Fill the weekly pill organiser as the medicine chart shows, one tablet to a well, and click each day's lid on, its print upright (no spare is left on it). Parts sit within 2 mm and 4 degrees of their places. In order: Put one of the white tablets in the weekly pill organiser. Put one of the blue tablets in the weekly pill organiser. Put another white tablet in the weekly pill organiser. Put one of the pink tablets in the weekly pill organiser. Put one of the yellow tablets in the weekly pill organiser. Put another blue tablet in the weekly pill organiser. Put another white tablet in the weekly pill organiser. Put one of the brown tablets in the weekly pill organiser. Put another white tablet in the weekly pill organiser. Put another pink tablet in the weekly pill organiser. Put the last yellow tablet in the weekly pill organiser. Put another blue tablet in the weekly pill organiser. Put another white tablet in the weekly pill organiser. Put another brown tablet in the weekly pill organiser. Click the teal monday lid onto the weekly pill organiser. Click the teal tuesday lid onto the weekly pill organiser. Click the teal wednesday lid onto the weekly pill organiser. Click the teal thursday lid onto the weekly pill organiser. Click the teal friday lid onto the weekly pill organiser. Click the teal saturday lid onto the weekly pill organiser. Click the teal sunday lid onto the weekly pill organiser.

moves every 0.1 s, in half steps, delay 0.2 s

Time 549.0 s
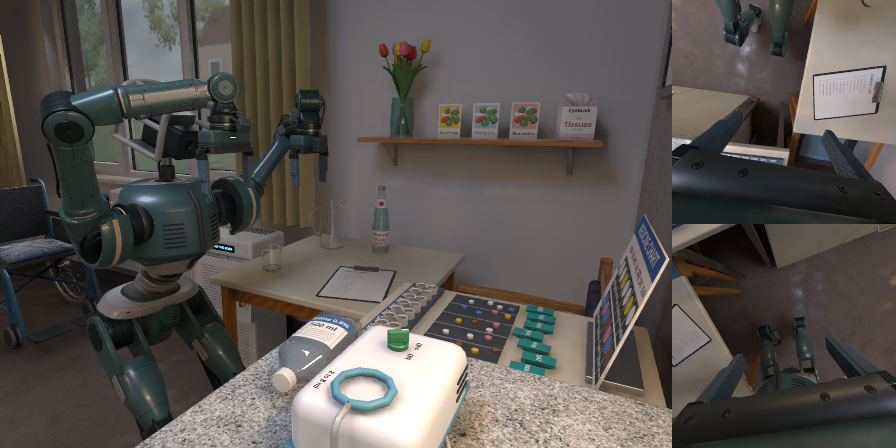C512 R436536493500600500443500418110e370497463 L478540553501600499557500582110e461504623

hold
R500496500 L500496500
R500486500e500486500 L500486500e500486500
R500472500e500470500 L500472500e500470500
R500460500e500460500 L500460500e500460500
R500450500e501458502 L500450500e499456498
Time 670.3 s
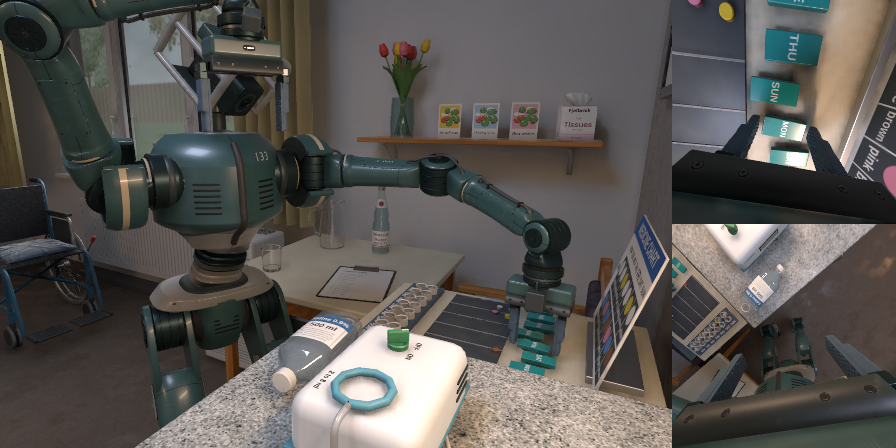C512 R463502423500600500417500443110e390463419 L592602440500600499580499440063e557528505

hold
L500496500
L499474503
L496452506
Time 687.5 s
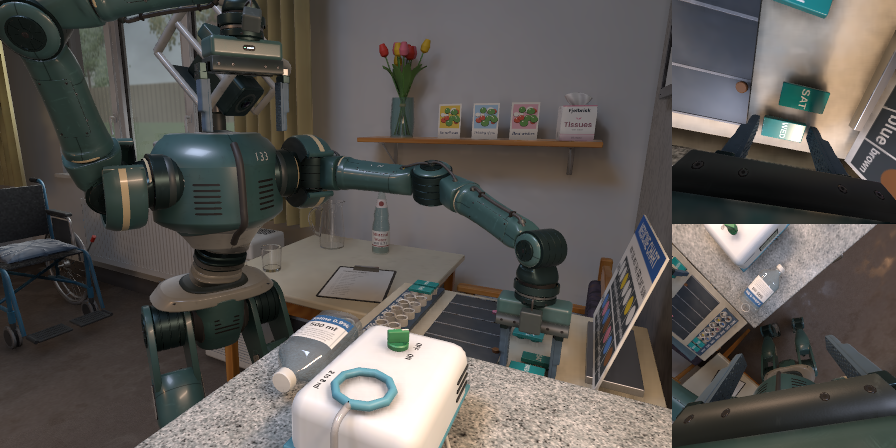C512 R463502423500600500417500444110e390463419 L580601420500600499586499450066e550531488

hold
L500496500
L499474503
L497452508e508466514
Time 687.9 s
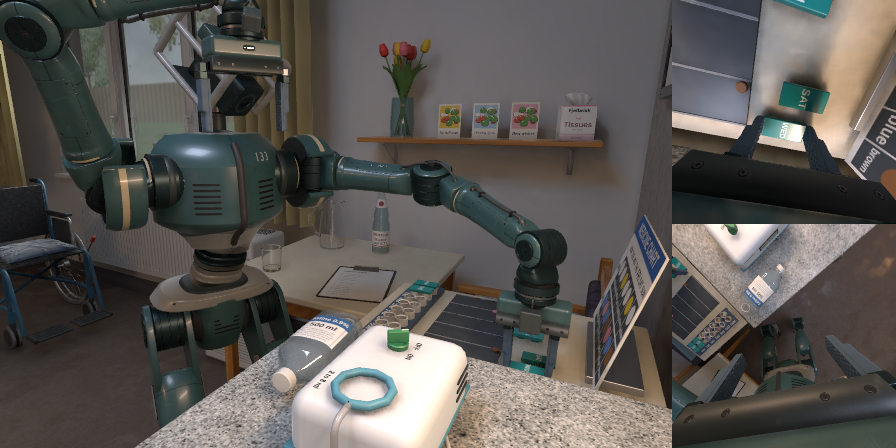C512 R463502423500600500417500444110e390463419 L580601420500600499586499450055e550531488

L487448525
L474460548
L463480572
L456494586e528476599
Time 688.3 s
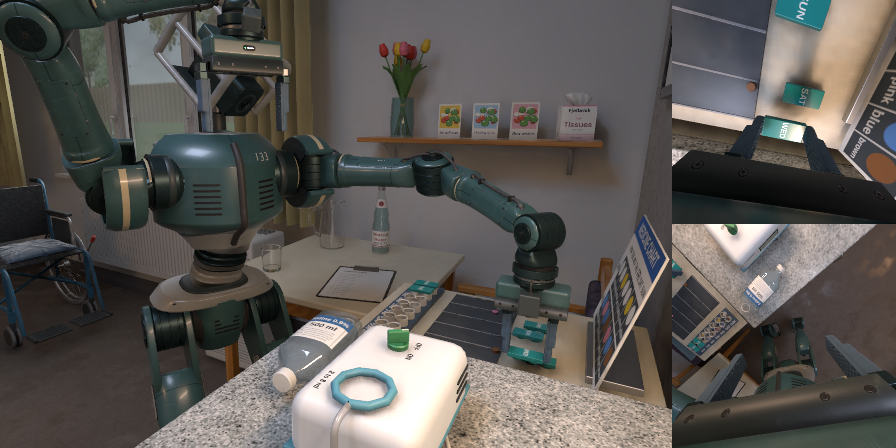C512 R463502422500600500417500444110e390464419 L578593424501600499586499450055e554523497

L450500593e521480602
L448500593
L449500595
L451498594
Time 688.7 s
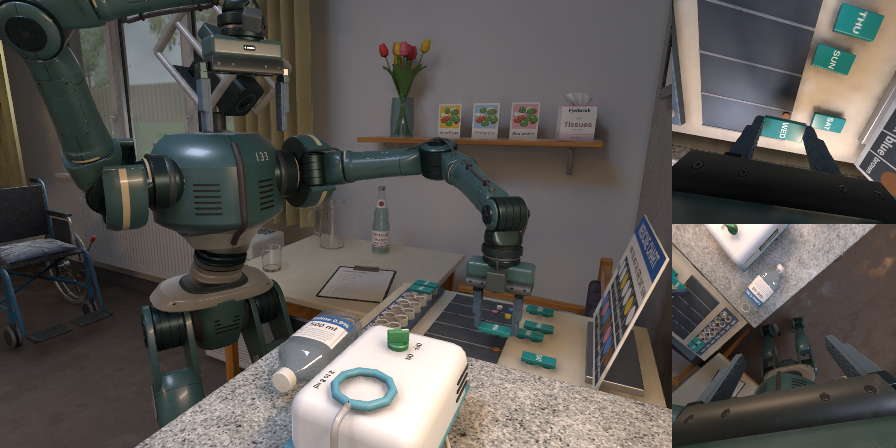C512 R463502423500600500417500444110e390464419 L569591442501600498586498450055e559519519

L451500596
L451500594e489510598
L451500594e483516598
L451500594e476524597
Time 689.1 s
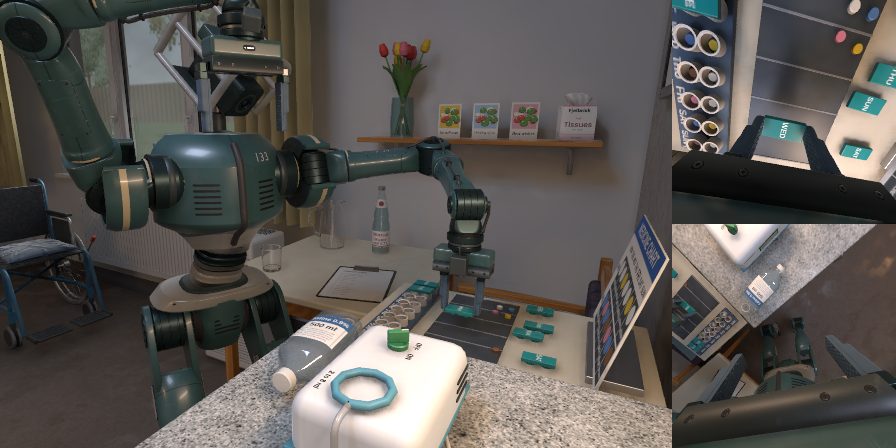C512 R463502423500600501417500444110e390464419 L560591460501600498586498450055e559521535

L452506592
L455510584500500500500
L466512564
L478512542
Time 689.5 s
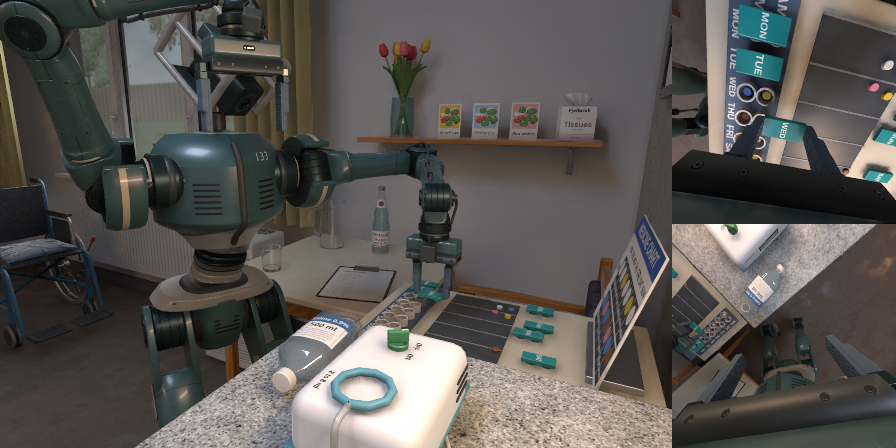C512 R463502423500600500417500444110e390463419 L548592483501600498586498450055e552527560

L491508519
L498504505
hold
hold
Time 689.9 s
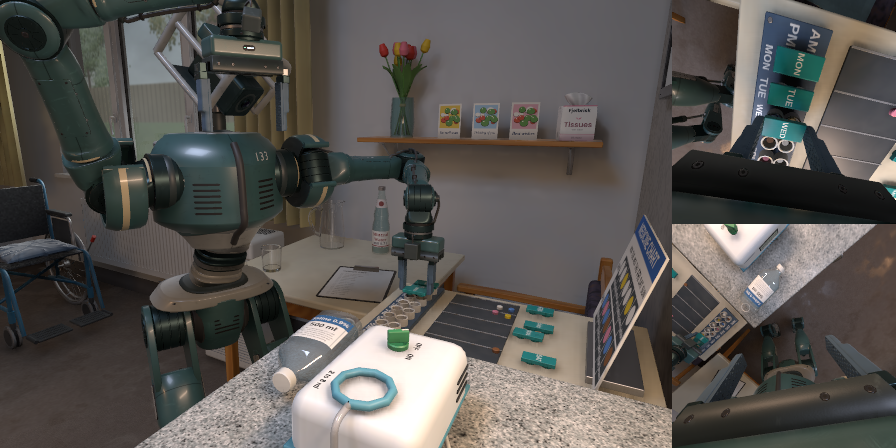C512 R463502423500600500417500444110e390463419 L544594490501600498586498450055e548530566

hold
L501506502
L501512502
L501512502
L500512500
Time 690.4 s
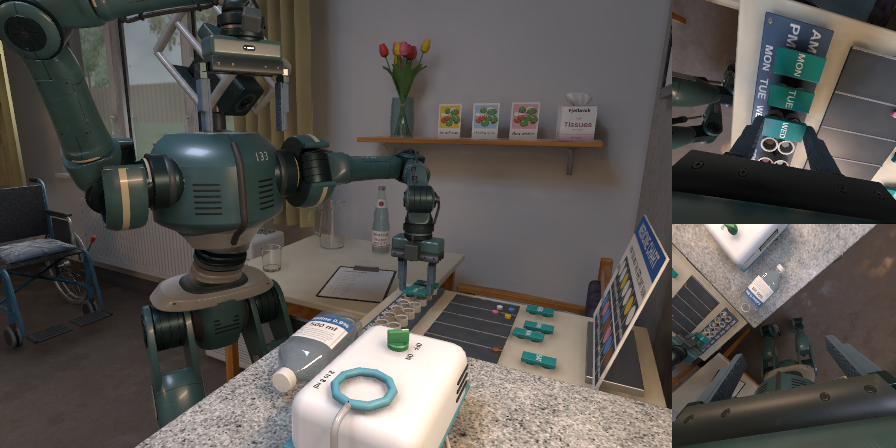C512 R463502423500600500417500444110e390463419 L544595490501600498586498450055e548530566

L500516500
L500522500
L501526502
L501528502
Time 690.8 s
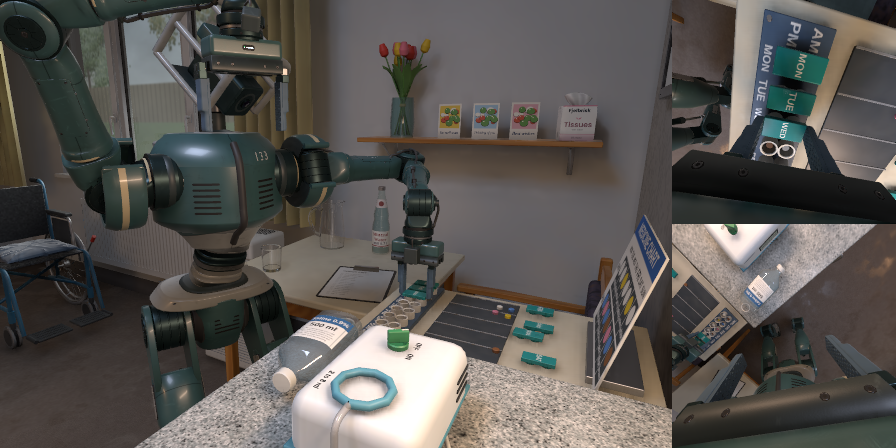C512 R463502423500600500418500443110e390463419 L544597490501600498586498450055e549530566

hold
hold
hold
L501508502
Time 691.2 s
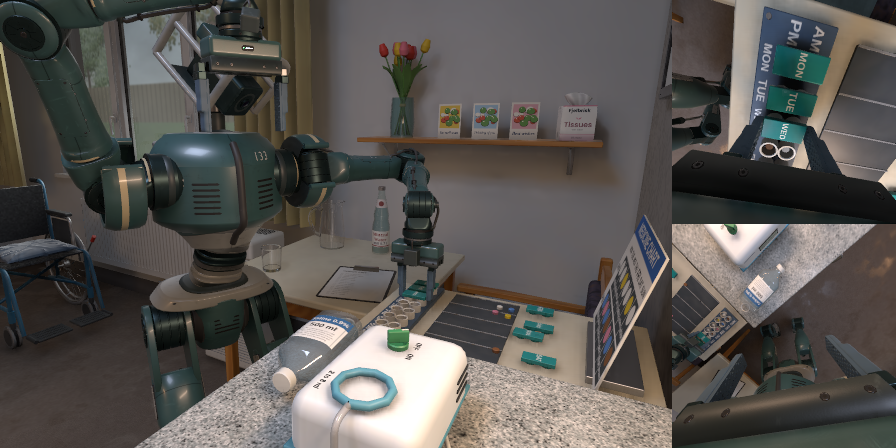C512 R463502423500600500417500444110e390463419 L544597490501600498586498450055e549530565

L501498502
L501496502
hold
hold
hold
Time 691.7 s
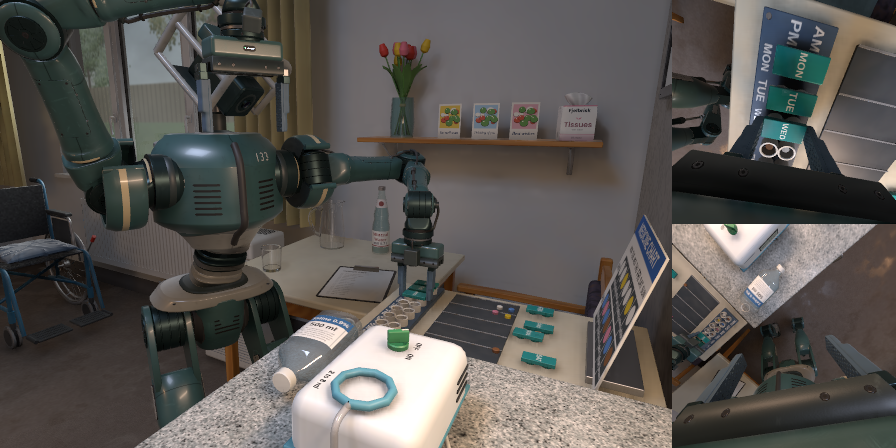C512 R463502422500600500417500444110e390463419 L544597490501600498586498450055e549530566

L501494502503500501511
hold
hold
L500500500500500500500
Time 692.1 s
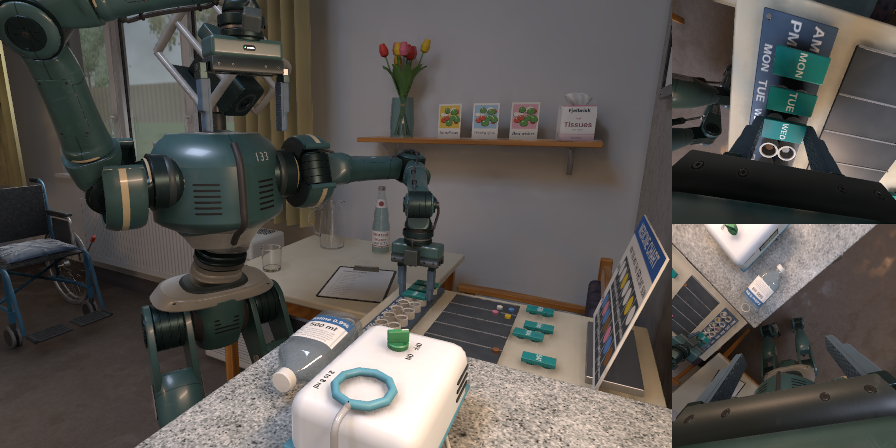C512 R463502423500600500418500443110e390463419 L544597491501600499586499450065e549530565

L501500497
L502488499
L507476497
L527476487
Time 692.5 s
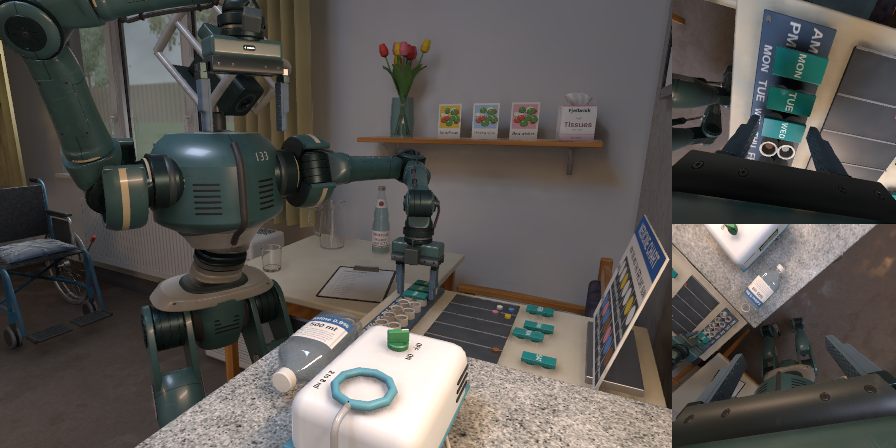C512 R463502423500600500417500443110e390463419 L544596490501600499586499450066e549530565

L548482475
L571490464
L586498457
L594502454e522476445
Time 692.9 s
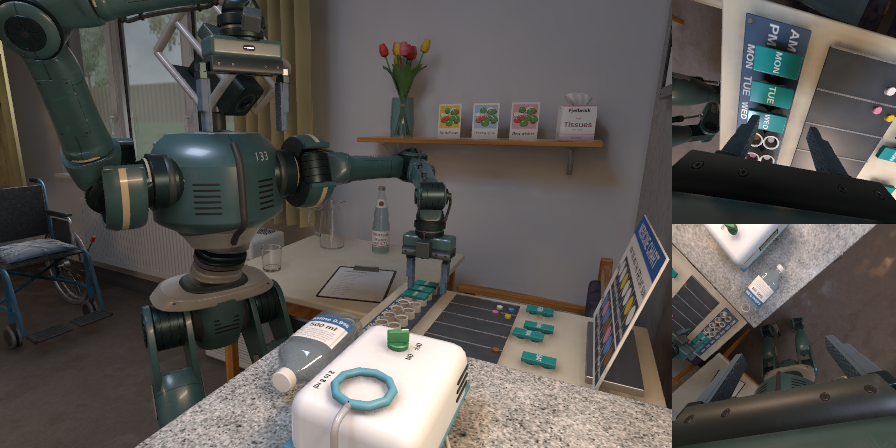C512 R463502423500600500417500444110e390463419 L554592486501600499586499450066e551528561

L594502454e523474441
L595500453e520478439
L594502454e519484431
L594500454
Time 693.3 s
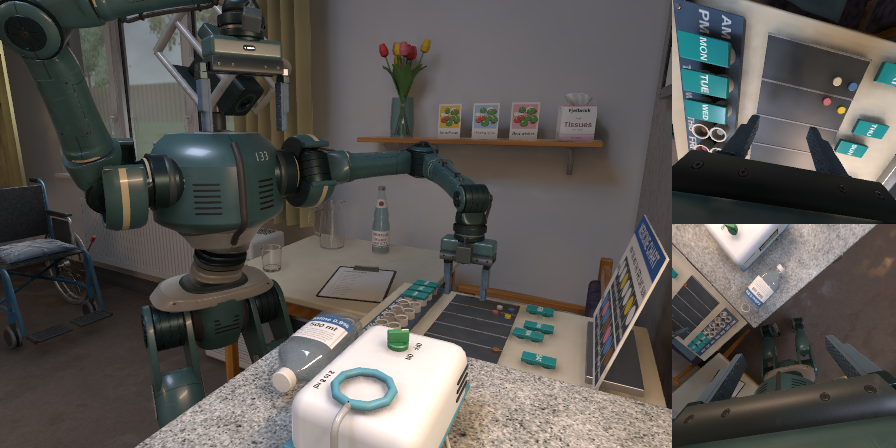C512 R463502423500600500417500444110e390463419 L574592475500600499586499450066e556523548

L592502455
L588512457
L583522461500502500500
L564528471
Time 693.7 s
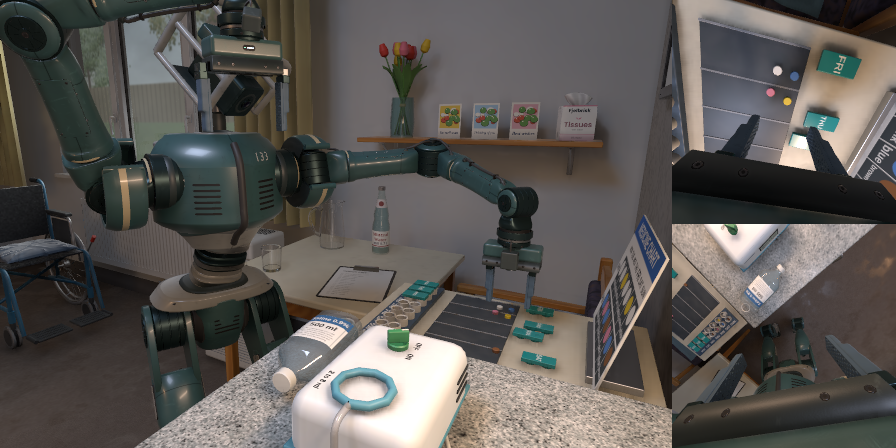C512 R463502423500600500417500444110e390463419 L591592467500600499586499450066e559521536

L540526481
L520516491
hold
hold
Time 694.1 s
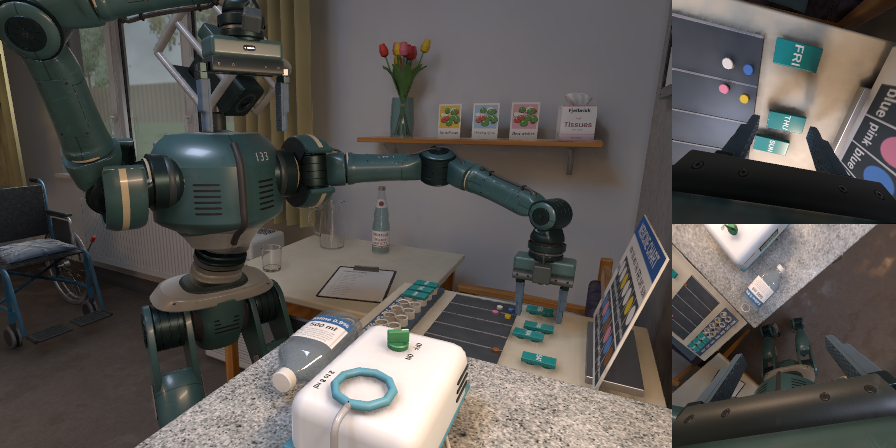C512 R463502423500600500417500443110e390463419 L603597461500600499586500449066e560525520

hold
hold
L500516500
L500528500499498498500
L500526500
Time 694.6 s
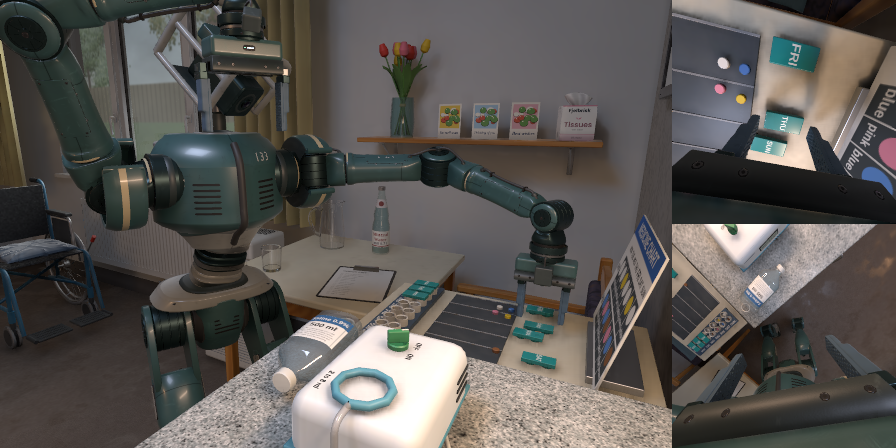C512 R463502423500600500417500444110e390463419 L604597461500600498586499449066e560526520

L500514500e500500496
hold
hold
hold
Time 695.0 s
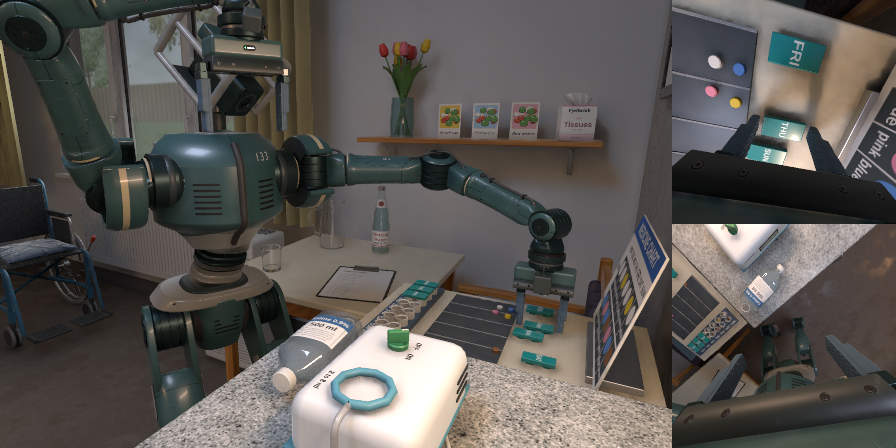C512 R463502423500600500418500443110e390463419 L604602461501600498586499450066e560527519

L500500500500500500478
hold
hold
hold
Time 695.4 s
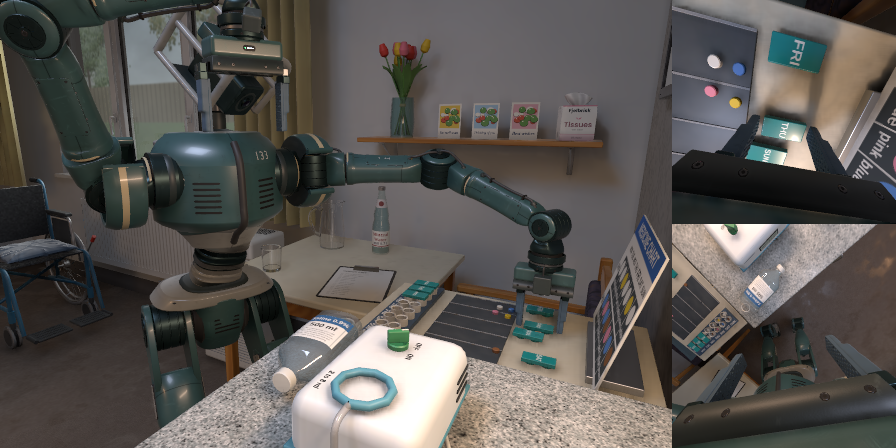C512 R463502423500600500417500444110e390463418 L604602461501600498586498450058e560527519

hold
hold
L498486501
L496460500
L482446503
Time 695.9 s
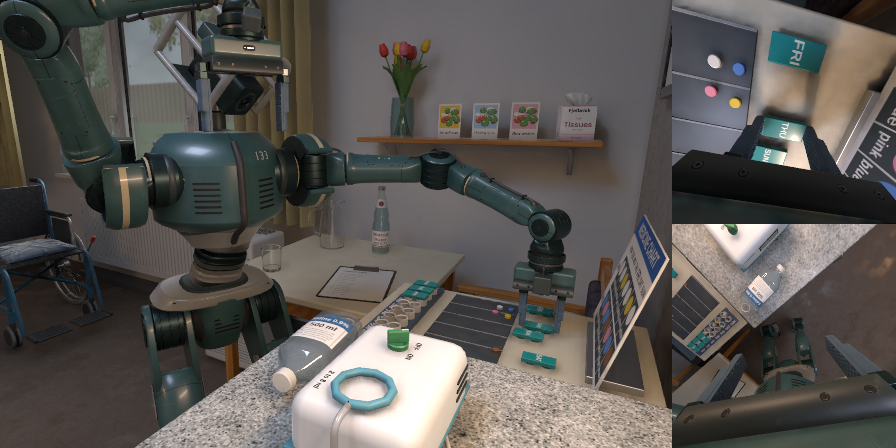C512 R463502423500600500417500444110e390463419 L604602461501600498586498450055e560527519

L460452513
L435470521
L416488527e496488567
L403498532e492492568
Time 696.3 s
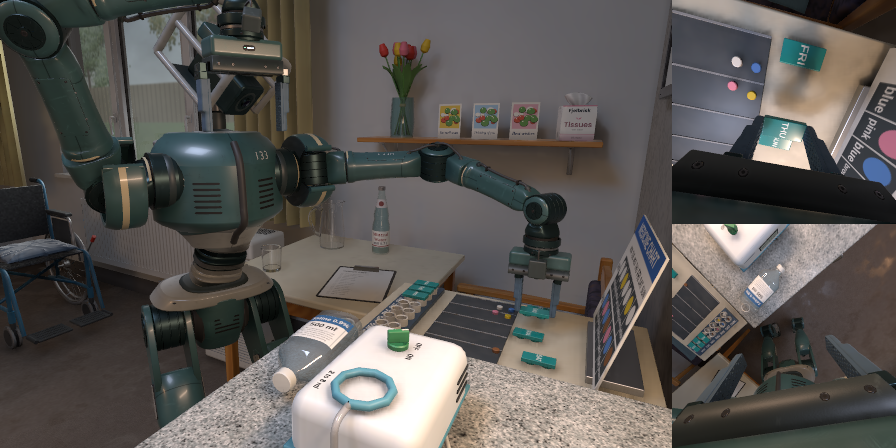C512 R463502423500600500417500444110e390463419 L597592462501600498586498450055e559522529

L397500533
L397500533
L398500532
L398500532
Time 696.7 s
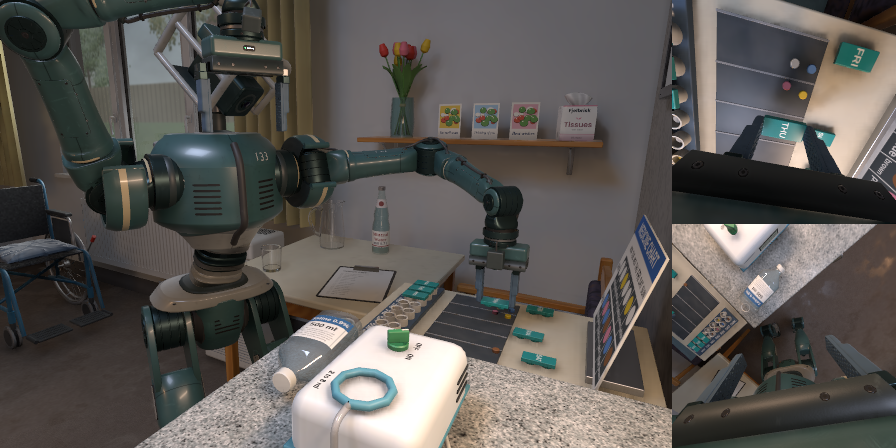C512 R463502423500600500417500444110e390464419 L579591468502600498586497450055e558521540

L398498530
L398502532
L402508530
L418514526
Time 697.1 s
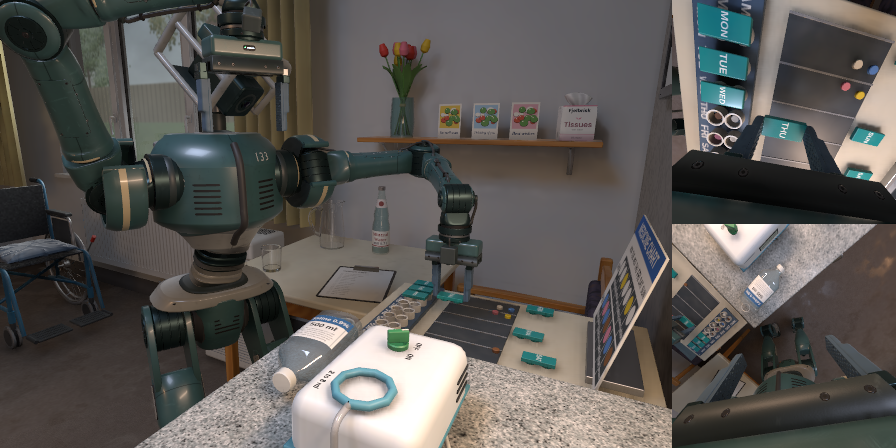C512 R463502423500600500417500443110e390463419 L555591476502600498586497450055e555524552

L445514519
L470510511
L486506504
hold
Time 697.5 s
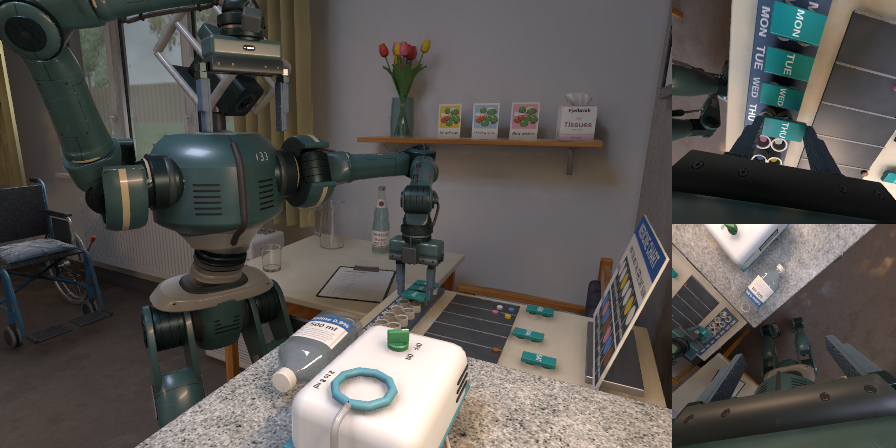C512 R463502423500600500417500443110e390463419 L540593481501600498586498450055e554526555

hold
hold
hold
L501506502
L501512502
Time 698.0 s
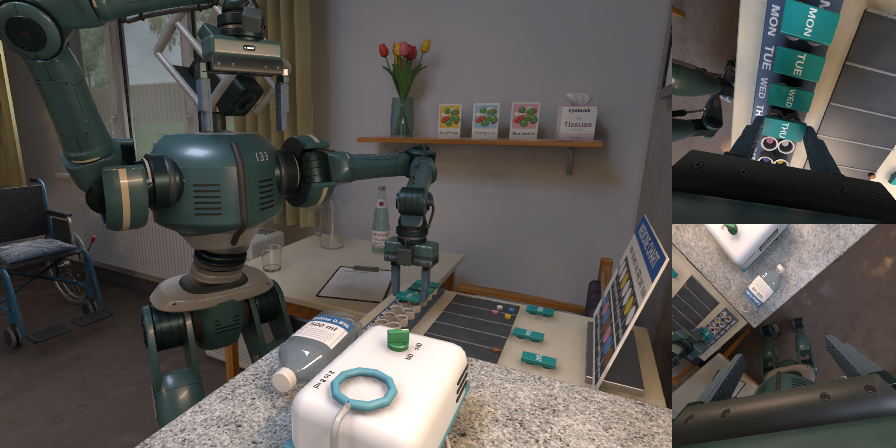C512 R463502423500600500417500443110e390463419 L539594481501600498586498450055e554526555

L501512502
L500512500
L500516500
L501522502
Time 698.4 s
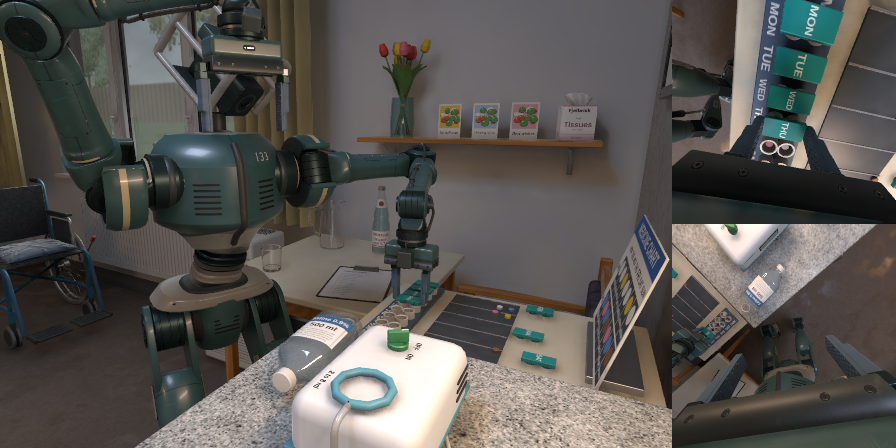C512 R463502423500600500417500444110e390463419 L539596482501600498586498450055e554526555

L501526502
L501528502
L501528502501500502500
hold
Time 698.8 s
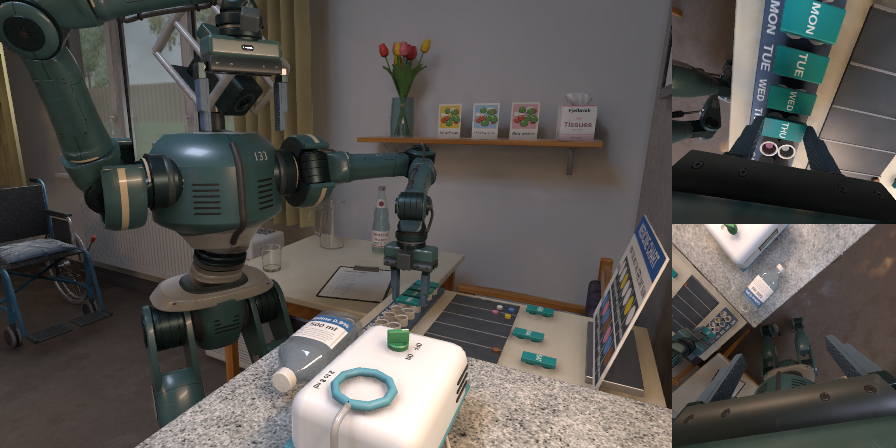C512 R463502423500600500417500443110e390463419 L539597482502600498586498450056e554526554

hold
hold
L501508502
L501498502
L501496502
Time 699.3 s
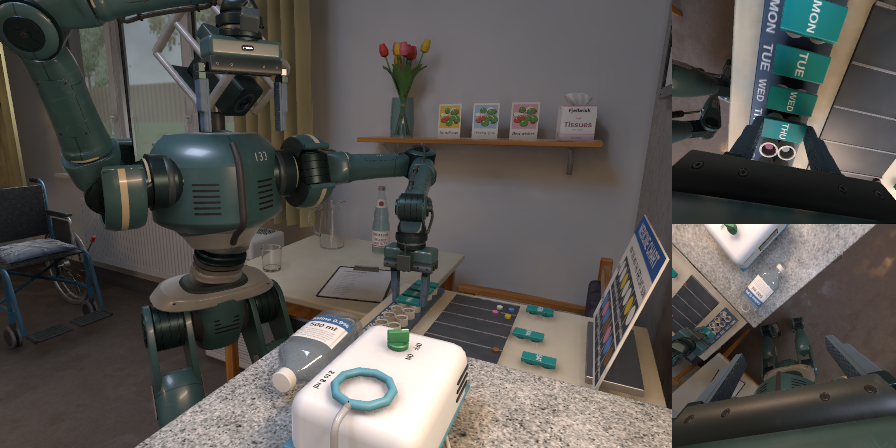C512 R463502423500600500417500444110e390464419 L539597482501600498586498450055e554527554

L501494502
hold
hold
L501494502500500500511
hold
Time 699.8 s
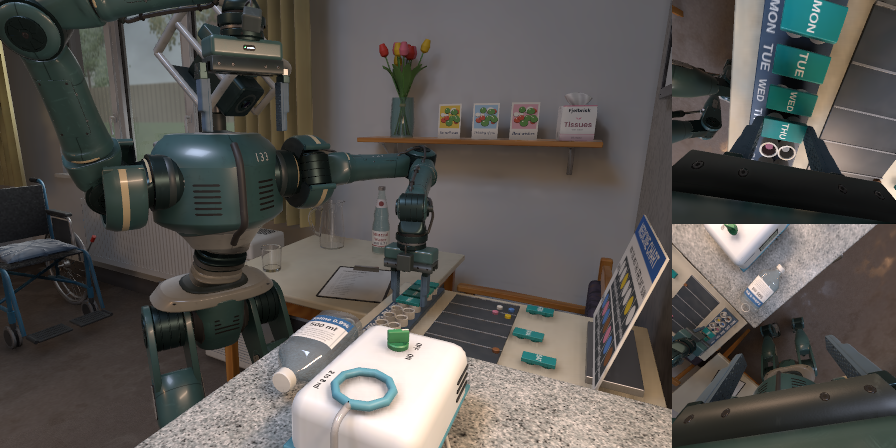C512 R463502422500600500417500444110e390463419 L539597482501600498586498450055e554527555

hold
hold
L502500499
L504488498
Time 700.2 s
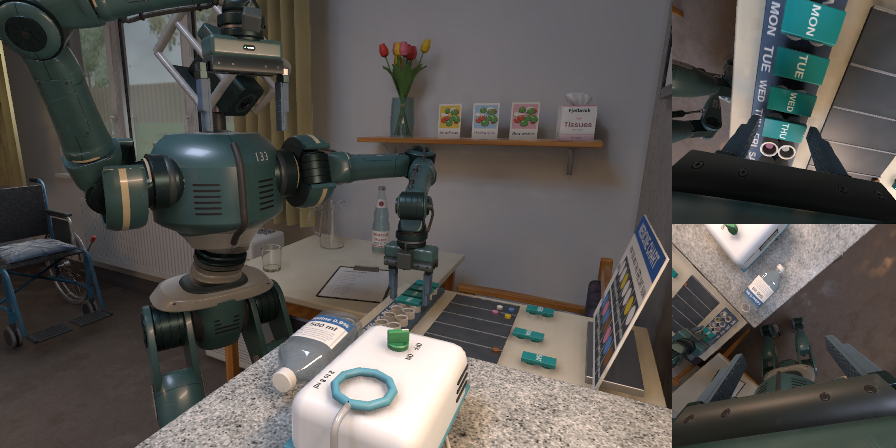C512 R463502423500600500418500443110e390463419 L539597482501600498586498450066e554527555

L508476499
L528476499
L552484500
L574492501
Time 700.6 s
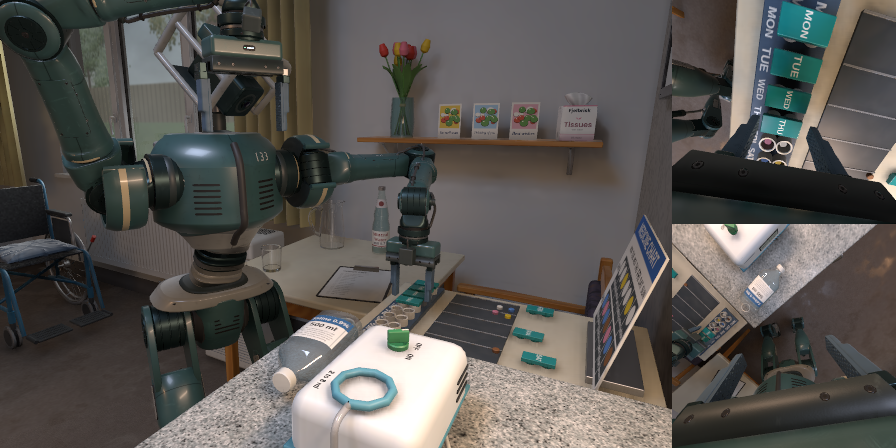C512 R463502423500600500417500444110e390463419 L540593482501600498586498449066e554526556

L591498501
L600500499
L600502499
L600502499
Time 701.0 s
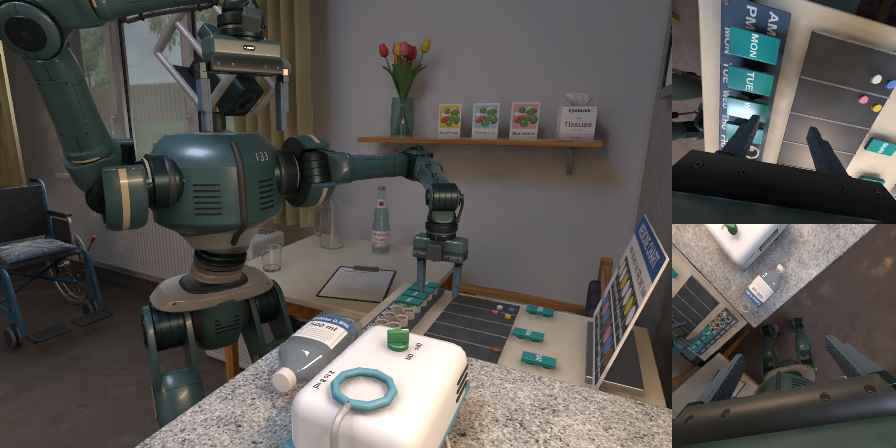C512 R463502423500600500417500444110e390463419 L560592481501600498586498450066e553527557

L600502501
L600500501e510486468
L598500500
L600498499
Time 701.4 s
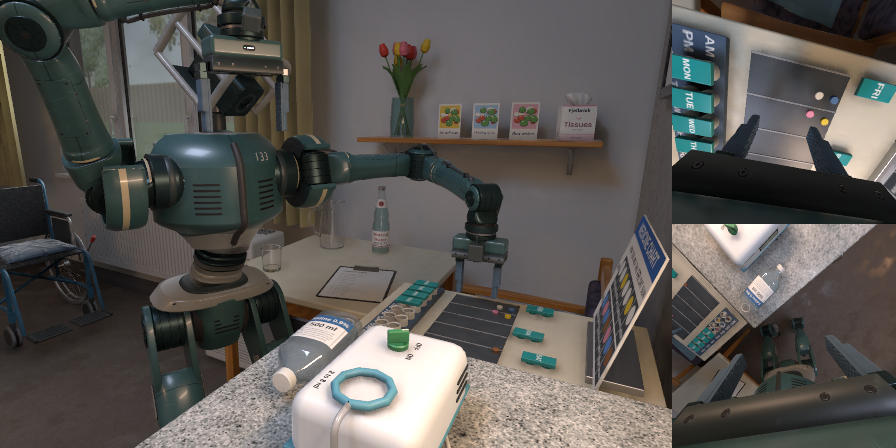C512 R463502423500600500417500444110e390463419 L582592481500600498586499450066e555525552

L598504500
L596512501
L589522500
L567526500
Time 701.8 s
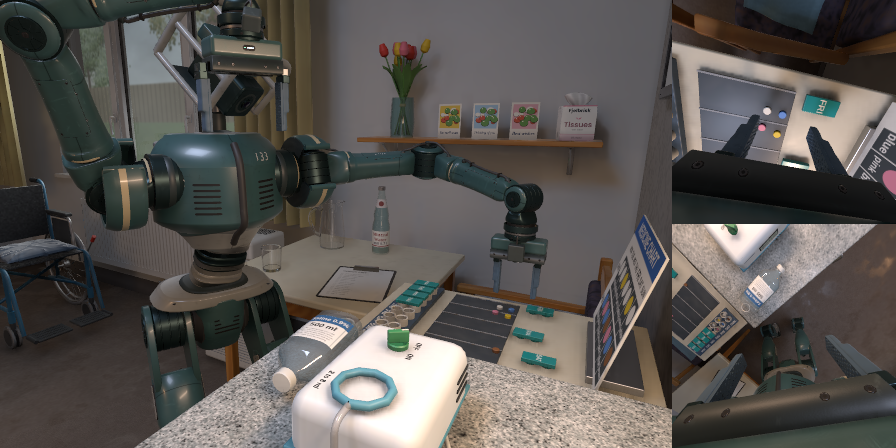C512 R463502423500600500417500444110e390463419 L600592481500600498586499449066e557524545

L543524499
L520516500
L506506500
hold
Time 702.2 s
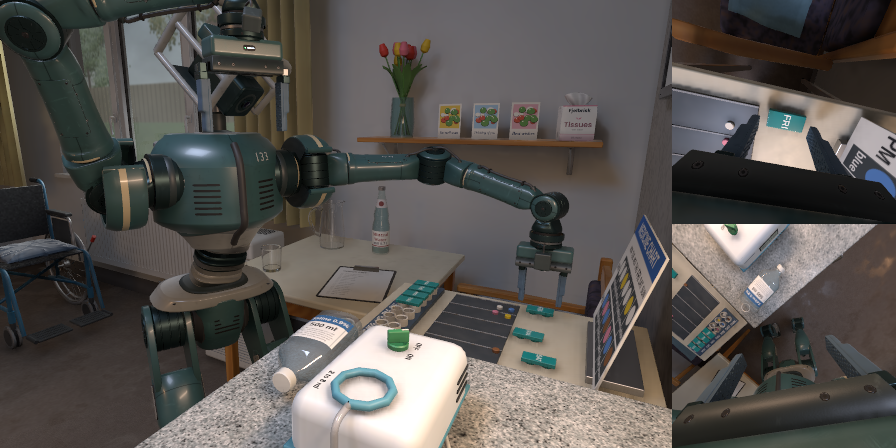C512 R463502423500600500417500444110e390463419 L613597481500600498586499450066e559526533

hold
hold
L501514502
L503526501
L502524499
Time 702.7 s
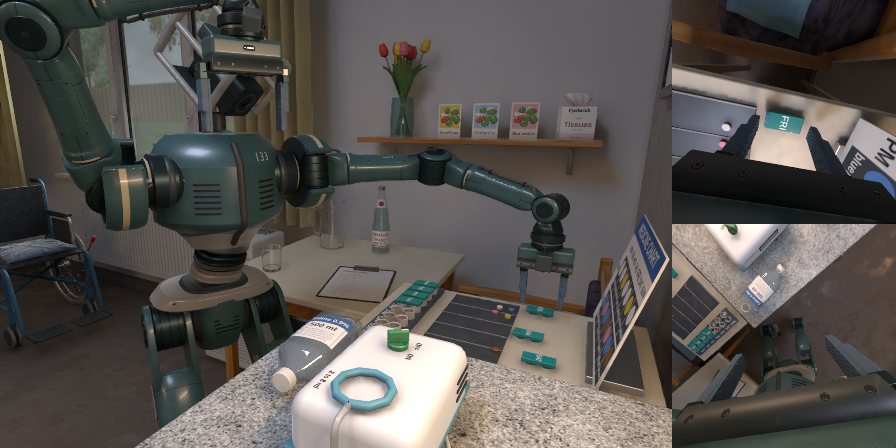C512 R463502423500600500417500444110e390463419 L613597481501600498586498450066e559526533

L499514498
hold
L500502500
L500500500500500500478
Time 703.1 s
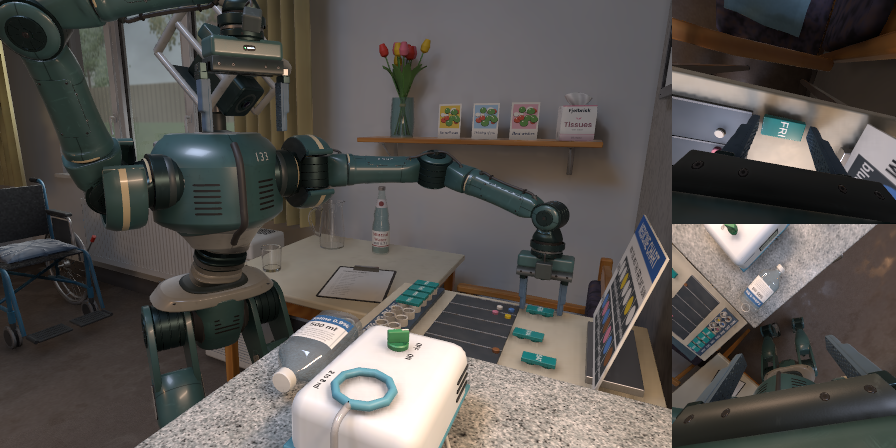C512 R463502423500600500417500444110e390463419 L613602481501600498586498450066e560528532

L500500500
hold
hold
hold
hold
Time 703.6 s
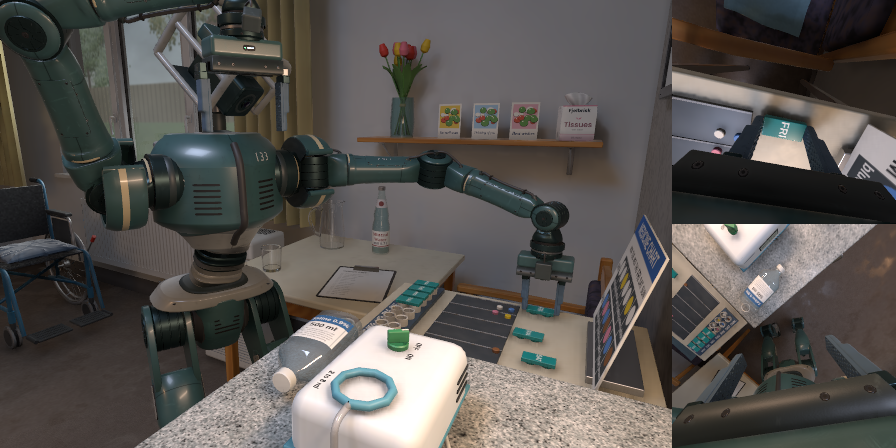C512 R463502423500600500417500444110e390463419 L614602481501600498586498450056e560528532

L500496500
L497474499
L490450498
L470448495e496472528
L446460495
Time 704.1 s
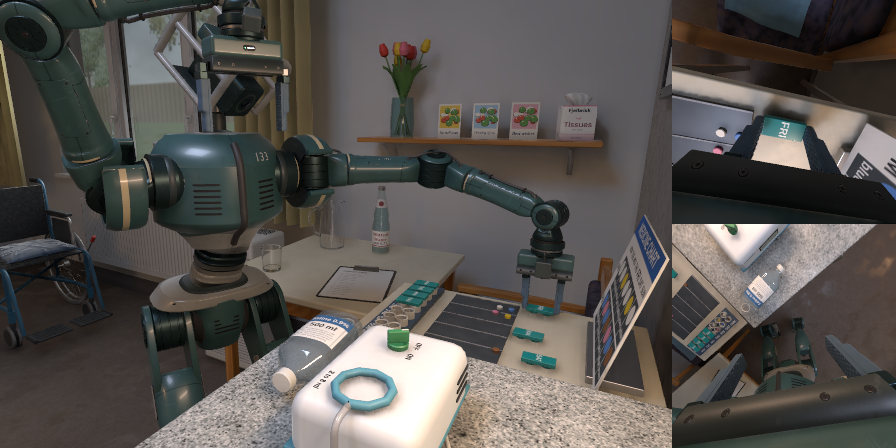C512 R463502423500600500417500444110e390463419 L613598481501600498586498450055e559526533

L421478492
L402494489
L395500488
L392500487
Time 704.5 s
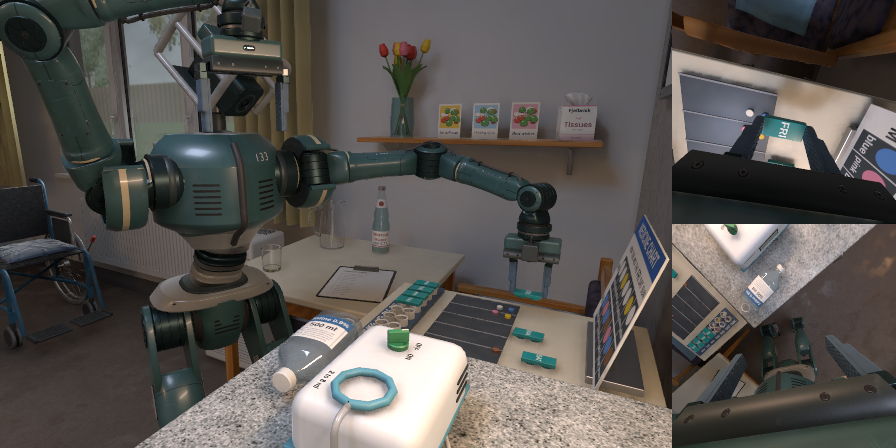C512 R463502423500600500417500444110e390464419 L600591480502600498586498450055e557523544

L391500487
L393500488
L393500488e496496510
L392500487
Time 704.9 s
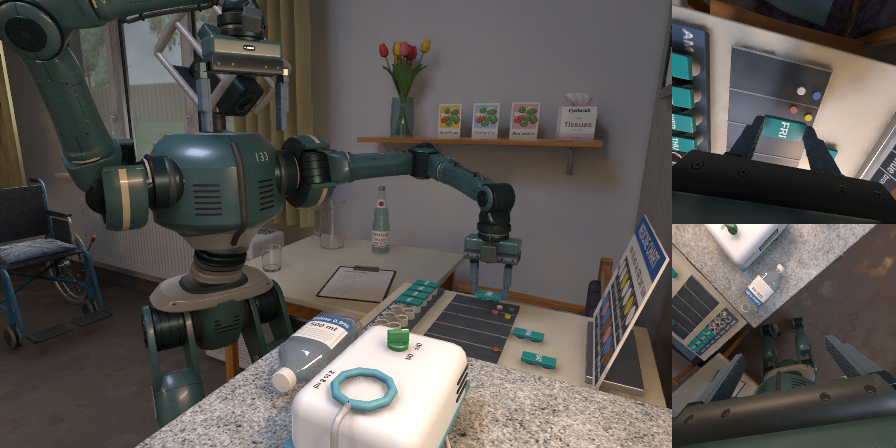C512 R463502423500600500417500444110e390464419 L577591477502600498586497450055e556525550

L392500487
L393502488
L398506489
L404510488
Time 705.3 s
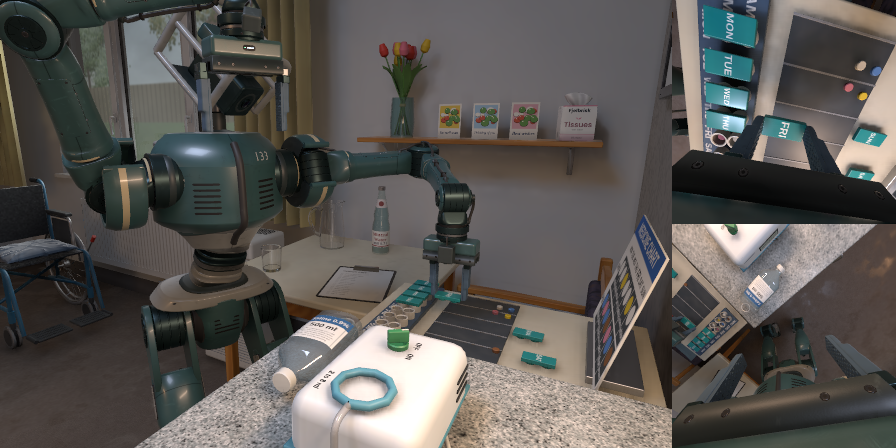C512 R463502423500600500417500444110e390463419 L556591475502600498586498450055e556524551

L427512492
L455512495e504492474
L480508498
L493502499
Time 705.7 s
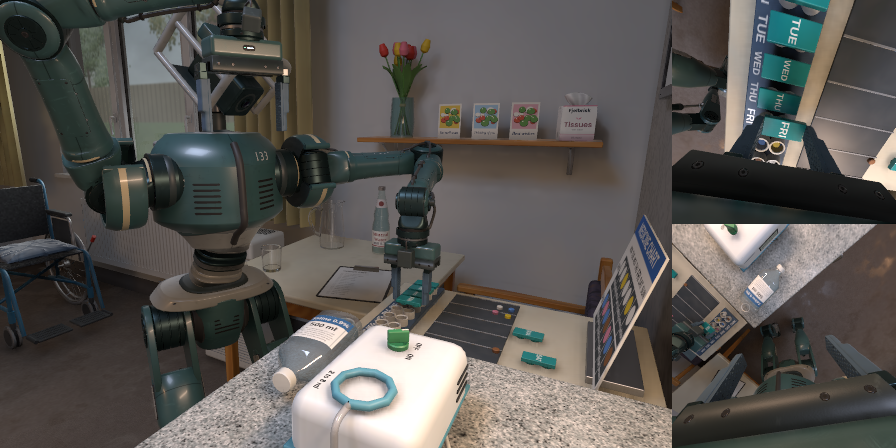C512 R463502423500600500417500444110e390463419 L537593473501600498586498450055e557524545

hold
hold
hold
L501506502
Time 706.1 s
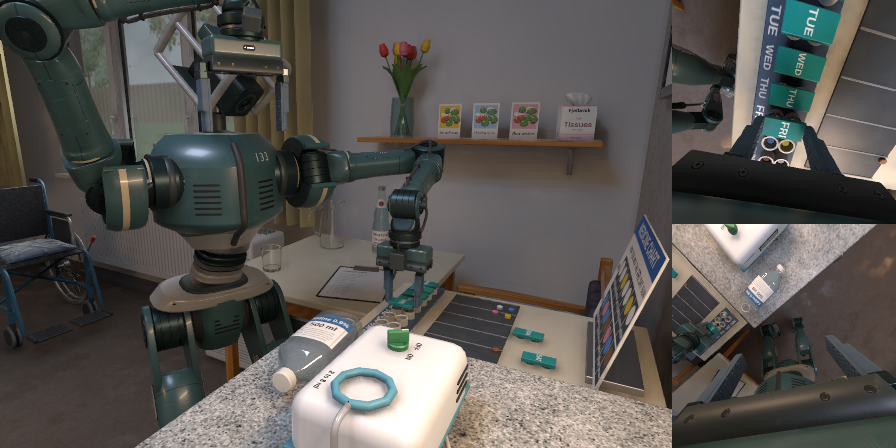C512 R463502423500600500417500443110e390464419 L534594473501600498586498450055e557523543

L501510502
L501512502
L500512500
L500516500
L500522500
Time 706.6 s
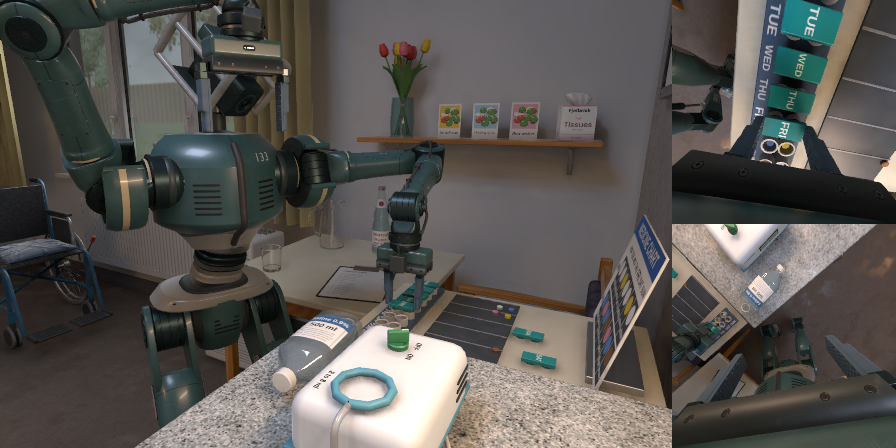C512 R463502423500600500417500443110e390464419 L534596473501600498586498450055e558523543

L500526500501500502500
L499528503
hold
hold
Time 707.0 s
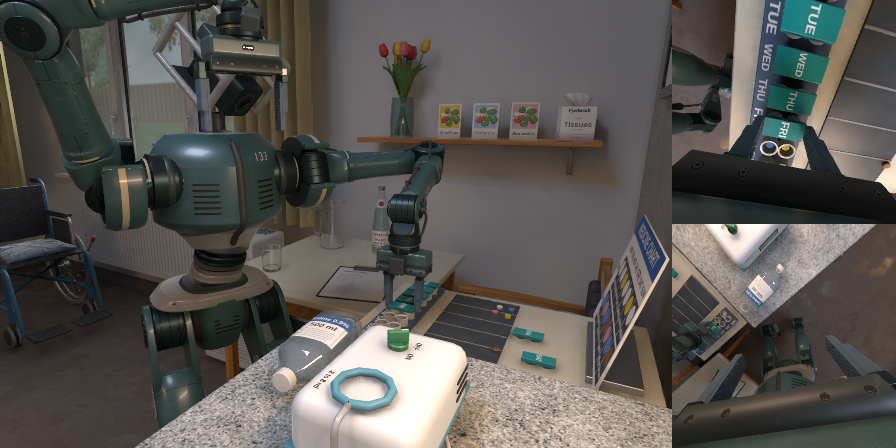C512 R463502423500600500418500443110e390463419 L534596473501600498586498450056e558523543

hold
L501508502
L501498502
L499494503
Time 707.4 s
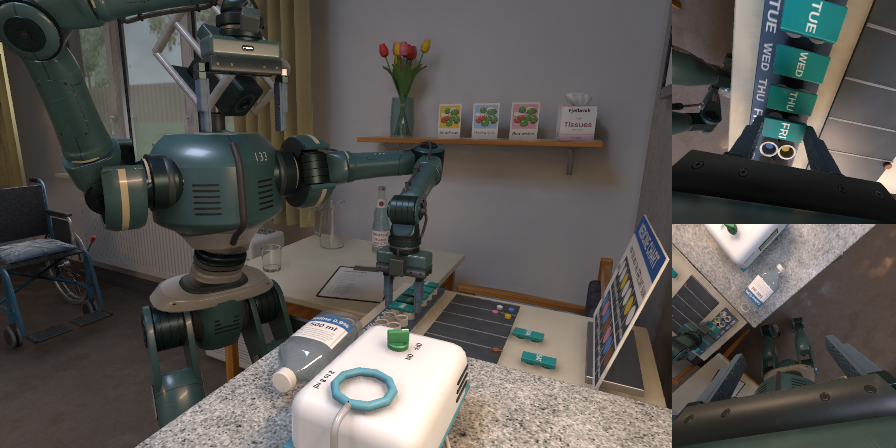C512 R463502423500600500417500444110e390464419 L534597473501600498586498450055e558524543

hold
hold
hold
L500494500503500501511
hold
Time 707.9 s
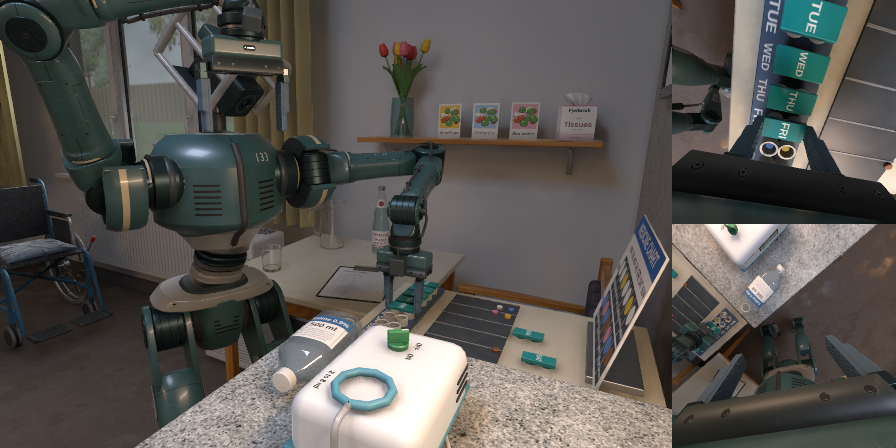C512 R463502422500600500417500444110e390464419 L534597473501600498586498450055e558524543

hold
hold
L500500500
L502488499
